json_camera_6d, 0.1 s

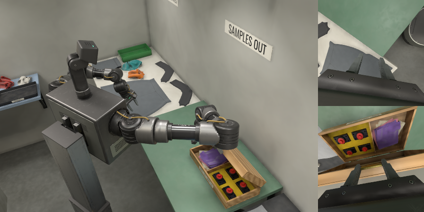R 312 220 1530, 46 59 66, -37 -54 75, 60. L -172 6 2002, 37 65 67, -69 67 -27, 46. Base. Camera 1376, -9 -78 -61
{"right": {"position": [0.312, 0.220, 1.530], "rotation": [-0.805, 0.592, 0.034, -0.369, -0.544, 0.753], "gripper": 0.060}, "left": {"position": [-0.172, 0.006, 2.002], "rotation": [0.626, 0.356, -0.693, -0.687, 0.674, -0.274], "gripper": 0.046}, "base": [0.000, 0.000, 0.000]}

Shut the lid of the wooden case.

{"right": {"position": [0.301, 0.233, 1.533], "rotation": [-0.807, 0.590, 0.030, -0.368, -0.542, 0.755], "gripper": 0.057}, "left": {"position": [-0.172, 0.006, 2.002], "rotation": [0.626, 0.357, -0.693, -0.687, 0.674, -0.274], "gripper": 0.046}, "base": [0.000, 0.000, 0.000]}
